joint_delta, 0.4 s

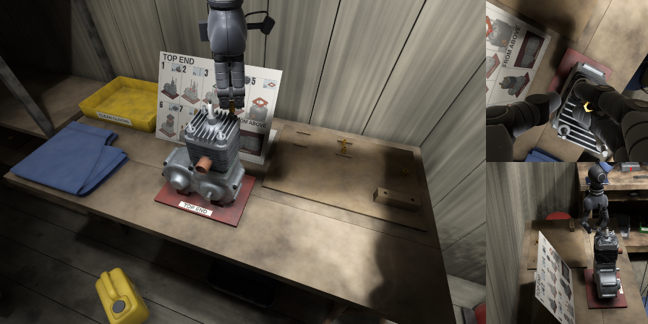R joints 132 8 -104 110 -69 35 -2, 588 140 312, 2 -1 -100, -96 -27 -2, 14, tips 0 -19 177, 15 18 178, -15 18 178. Torso joints 611. Base. Camera 134 15 606, 66 15 -74, 21 -98 0

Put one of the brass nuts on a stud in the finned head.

R496500498503503494504501t500501500i500501501m500499499 B500500500
